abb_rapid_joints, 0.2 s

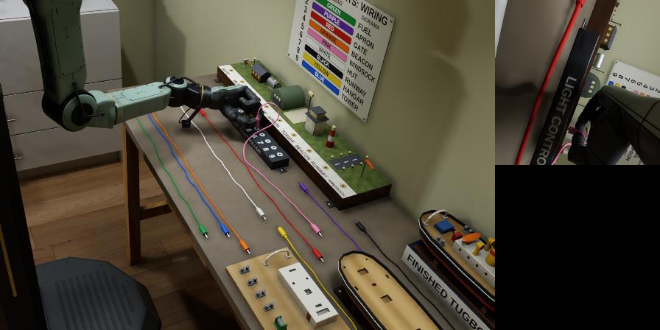R joints -22 -5 88 -84 -41 16, 613 12 58, 53 -80 -28, 85 52 11, 0, tips 21 43 128, 25 66 130, 8 54 76, -14 51 67. Torso joints 703. Base. Camera -91 -1141 916, 41 69 -60, 89 -44 10
MoveAbsJ [-22.3,-5.1,87.6,-84.4,-41.2,15.6], vmax, fine, tool0;
g_MoveTo 0.0;
Set_thumb [21.3,43.3,128.1];
Set_index [24.7,66.4,130.3];
Set_middle [8.1,53.9,76.1];
Set_ring [-13.6,51.5,67.4];
Set_torso [703.4];
Set_base [0.0,0.0,0.0];

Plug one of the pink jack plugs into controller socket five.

MoveAbsJ [-22.4,-5.1,87.5,-84.3,-41.3,15.8], vmax, fine, tool0;
Set_thumb [25.9,59.7,119.4];
Set_index [27.6,51.6,120.7];
Set_middle [8.1,53.5,76.3];
Set_ring [-13.6,51.5,67.3];
Set_base [0.1,0.0,0.0];
